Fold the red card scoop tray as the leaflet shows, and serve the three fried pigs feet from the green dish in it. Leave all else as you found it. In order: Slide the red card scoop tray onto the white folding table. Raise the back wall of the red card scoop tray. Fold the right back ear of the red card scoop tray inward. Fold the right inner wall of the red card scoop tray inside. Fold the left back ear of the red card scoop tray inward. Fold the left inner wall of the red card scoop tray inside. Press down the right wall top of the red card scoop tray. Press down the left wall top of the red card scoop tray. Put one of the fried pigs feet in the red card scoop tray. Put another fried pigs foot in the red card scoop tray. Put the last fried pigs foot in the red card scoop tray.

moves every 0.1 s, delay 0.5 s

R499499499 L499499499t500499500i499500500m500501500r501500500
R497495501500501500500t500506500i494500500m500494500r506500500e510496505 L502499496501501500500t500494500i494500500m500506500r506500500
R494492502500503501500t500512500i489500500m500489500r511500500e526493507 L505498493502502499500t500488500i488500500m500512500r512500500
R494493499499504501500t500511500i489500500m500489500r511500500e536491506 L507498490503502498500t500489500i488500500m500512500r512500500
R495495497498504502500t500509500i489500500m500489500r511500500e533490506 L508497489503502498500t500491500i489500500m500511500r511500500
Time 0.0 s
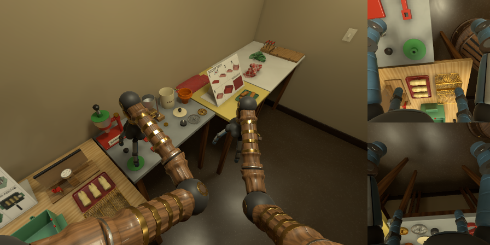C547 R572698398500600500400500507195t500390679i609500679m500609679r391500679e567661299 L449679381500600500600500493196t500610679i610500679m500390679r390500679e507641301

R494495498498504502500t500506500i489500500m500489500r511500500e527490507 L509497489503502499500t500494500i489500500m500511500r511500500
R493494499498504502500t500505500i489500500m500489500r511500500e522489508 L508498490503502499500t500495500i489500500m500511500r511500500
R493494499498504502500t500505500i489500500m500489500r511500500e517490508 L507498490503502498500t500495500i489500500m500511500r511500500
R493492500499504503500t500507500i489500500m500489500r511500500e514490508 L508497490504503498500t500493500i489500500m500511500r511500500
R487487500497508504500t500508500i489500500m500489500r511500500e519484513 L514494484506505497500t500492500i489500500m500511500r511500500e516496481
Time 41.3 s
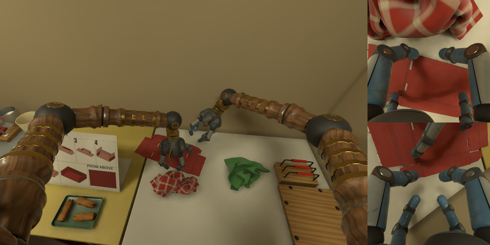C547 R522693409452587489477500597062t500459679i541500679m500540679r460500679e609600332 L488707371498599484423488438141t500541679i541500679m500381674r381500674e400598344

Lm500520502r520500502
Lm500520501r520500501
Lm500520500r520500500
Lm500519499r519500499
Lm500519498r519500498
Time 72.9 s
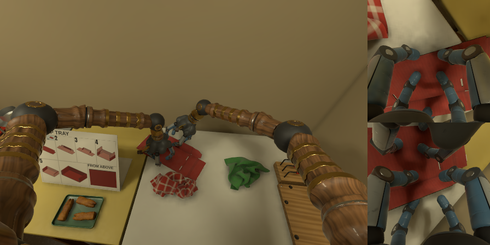C547 R487702410441581496493500600062t500459679i541500679m500540679r455501680e591611337 L468713385498600499400498507055t500538679i538500679m502464678r465501678e389594341

Rr511493496 Lr487489505
R498499497r511493496
Rr511492496 Lm490488505
Rr512492496
Lr486490504
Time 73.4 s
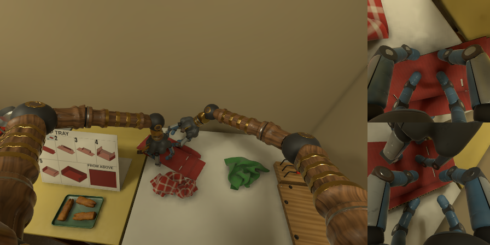C547 R487698407428569496493499600062t500459679i541500679m500540679r455503680e598619331 L468713385498600498400498507055t500538679i538500679m501464678r464501678e389594340

Rr511493497
Rr509493497 Lm490487505
Lm490487505
Lr487492505
Rr505494498 Lr487493505
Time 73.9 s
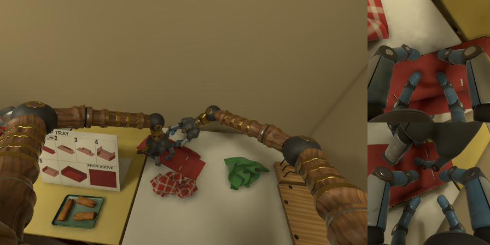C547 R487698407426567496493499600062t500459679i541500679m500540679r459501678e598620330 L468713385498600498400498507055t500538679i538500679m501463679r463499679e389594341

Lm490486505
Rr504495499 L500500500500500500500r487494505
Lr487495505
R499500497499500500500r502496500 Lm495490502r491497502
Rr501498500 Lm495494501r495498501
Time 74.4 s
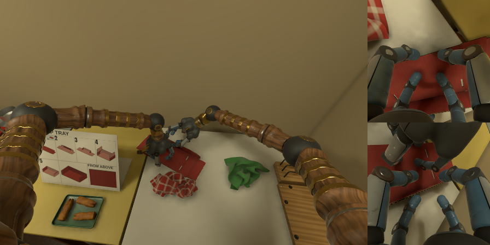C547 R487698407426567495493499600062t500459679i541500679m500540679r462499678e598620330 L468713385498600498400498507055t500538679i538500679m500463679r462498678e389594341

Rr500498500 Lm496496501r496499501
Rr500498500 L501499499500500500500m497498500r498500500
Rr500498500 Lm498499500r500501500
Rr499499500 Lm501501499r502501499
Rr498502501 Lm508506498r506505498
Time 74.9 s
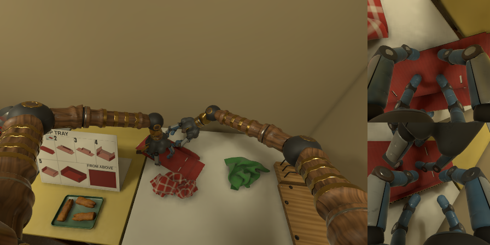C547 R487698406426567495493499600062t500459679i541500679m500540679r463497678e599620329 L468712384499600499400499507063t500538679i538500679m493456682r456494682e388593339

Rr497503501 L500499498m509507497r507506497
R502497500500500499500r498503501 Lt500503500i503500500m507503498r503504498
R507487505500500494500
R512480510501500489500r499501500
R518482512502499485500
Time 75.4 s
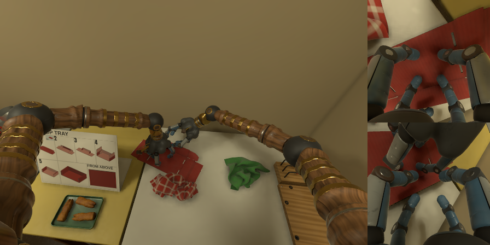C547 R486698405426567495493500600062t500459679i541500679m500540679r462496678e599620328 L468712384499600499400499507064t500538679i538500679m490454682r454494682e388593338

R522490510503498483500
R526494509504497483500e493466515
R528495507504495483500e491470513 L501497499499500501500
R530496504504494484500e493473510 L502490501497499503500
R531497501504492485500 L504483504498498503500
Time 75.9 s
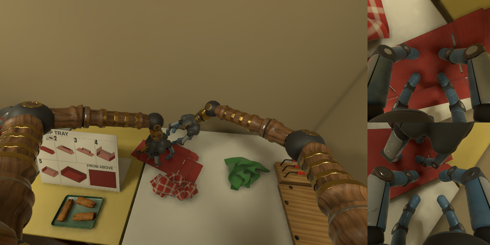C547 R489694408432573495493500600062t500459679i541500679m500540679r460500679e600613331 L468711384499600499400499507062t500541679i540500679m500459679r459500679e388593339

R533497499505491485500 L508480513499494502500
R534497498505490486500 L511481523498489502500
R535498495504489486500e501482503 L512486530498485502500e527500513
R536500494504489487500e503482502 L514492533498484502500e533503514
R535499492505488488500e507484500 L517495537498486502500e542506516
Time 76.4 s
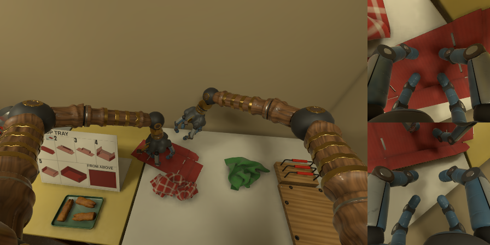C547 R504691413457590497485496599062t500459679i541500679m500540679r459500679e599595338 L468710384497600497400498506062t500541679i541500679m500459679r459500679e389592340

R532499491504489489500e508487499 L521496540497490502500e551509516
R519499493502493493500e502494500 L522499538497495503500e558511515
R507499497e497500501 L522502535497498503500e563513512
L516502525498500502500e550512506
Le526506503
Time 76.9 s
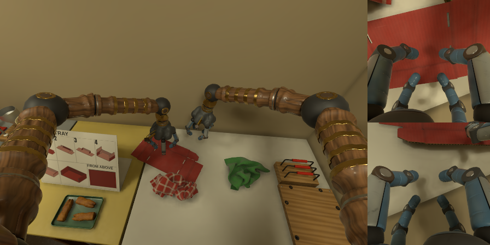C547 R523691412482598500465493594062t500459679i541500679m500540679r459500679e603583339 L473702397495600492401494485062t500541679i541500679m500459679r459500679e400590345

L500500500
hold
hold
L499499499
L498500498
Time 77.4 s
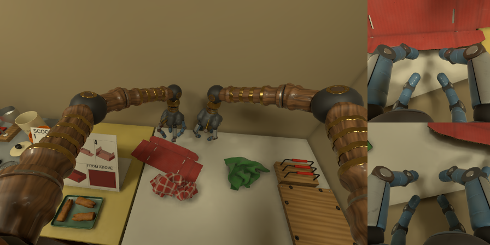C547 R532690409492600503454494589062t500459679i541500679m500540679r459500679e605578338 L483702416492598484404488476062t500541679i541500679m500459679r459499679e426594352

L493501491499498501500
L487502485499495501500
L483503482498494501500
L484505484498495501500
L491511490
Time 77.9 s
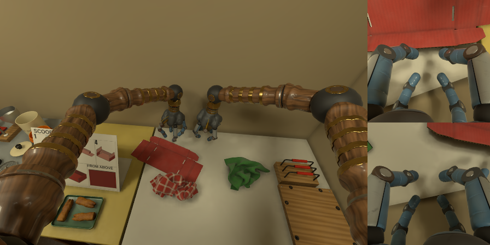C547 R532691410492600503454494589062t500459679i541500679m500540679r459500679e605579338 L484702417491599485404488477062t500541679i541500679m500459679r459500679e427594352

L498516496
L501517498
L500514496e509508499
L496508492503500499500
L494503488506500497500
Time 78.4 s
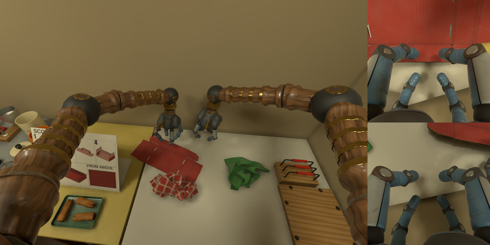C547 R532691409492600503454494589062t500459679i541500679m500540679r459500679e605579338 L477704410491598482406486470062t500541679i541500679m500459679r459500679e419595350

L493503487509500495500r500501500
L494503490510500495500
L497502494507500497500
L500501497m501500500
hold
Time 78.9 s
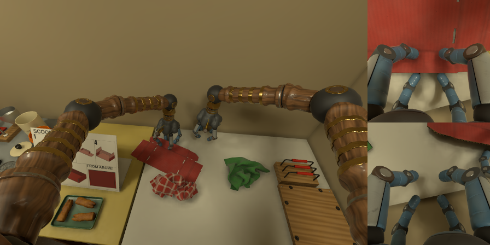C547 R532691409492600503454494589062t500459679i541500679m500540679r459500679e605579338 L476712408491598483406486469062t500541679i541500679m500459679r459499679e417598349

hold
Lt500496500i498500500m500503500r503500500
L500500498500500499500t500495500i496499500m500505500r505500500
Lt500495500
L500500498t500495500i496500500m500505500r505500500
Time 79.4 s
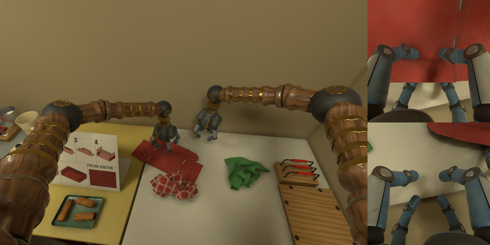C547 R532691410492600503454494589062t500459679i541500679m500540679r459500679e606579339 L475713405497600496405496468062t500541679i540500678m500459679r460500679e405598346

L500500498501500500500t500494500i496500500m500505500r505500500
L500500498502500499500t500494500i496500500m500505500r505500500
L501499498t500494500i496500500m500505500r505500500
L500500497501500499500t500494500i496500500m500505500r501500500
L500500497502500499500t500494500i496500500m500505500
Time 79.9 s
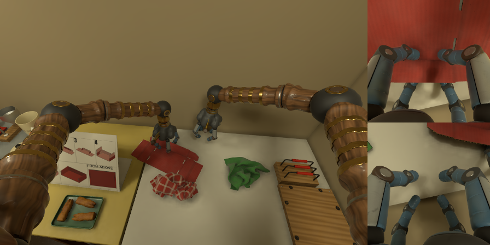C547 R532691410492600503454494589062t500459679i541500679m500540679r459500679e605579338 L474713405498600496405497468055t500537679i537500679m500463679r463500679e404598345

L500499497502500498500t500494500i496500501m500501500
L500500497502500498500t500494500i496500501r499500500e498501499
L500500498503500498500t500494500i495500500e497499499
L500500498503500498500t500494500i494500500
L499500498503500498500t500494500i494500500
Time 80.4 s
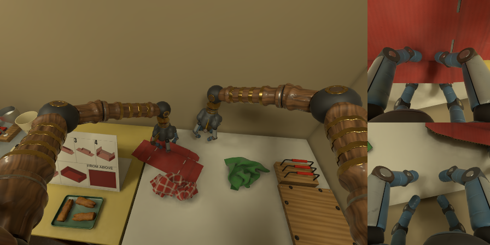C547 R532691410492600503454494589062t500459679i541500679m500540679r459500679e605579338 L474713404498600498405498468040t500529679i532500679m500470679r469500679e402597345

L499500498503500498500t500494500i494500500
L500500497504500498500t500494499i494500499
L499500497504500498500t500494499i494500499
L499499497504500498500t500494500i494500500
L499499498505500498500
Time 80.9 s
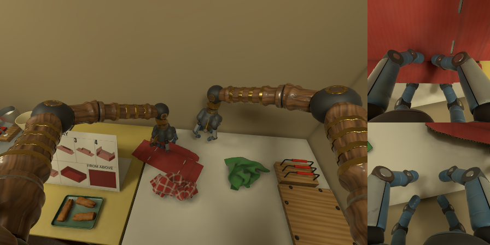C547 R532691410492600503454494589062t500459679i541500679m500540679r459500679e605579338 L474712404501600502405502468031t500520679i526500679m500470679r467500679e399596344

L500499498505500498500t500501500i495500500
Li494500499
Li494500499
Lt500493497i491500495m501510496r510501496
Lt500480488i475499482m501527485r527501486
